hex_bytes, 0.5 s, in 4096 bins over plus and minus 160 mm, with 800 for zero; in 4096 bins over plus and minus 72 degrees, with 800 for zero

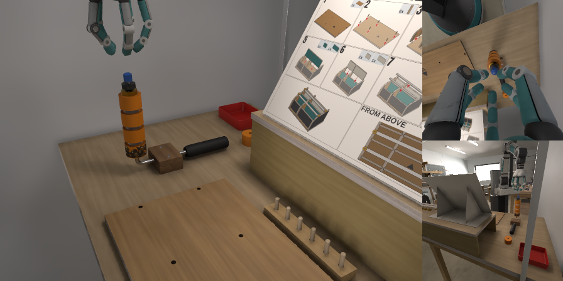R -179 154 723, 0 100 0, 69 0 73, 37, tips 0 -26 147, 25 -8 146, 16 21 147, -16 21 147, -25 -8 146. Base. Camera 455, 0 45 89, 100 0 0

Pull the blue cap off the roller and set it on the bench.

81582199D80B8059B1FBE80086C7CB77682D7BD7AD7907BC8537907BC88A82E7BD800800800
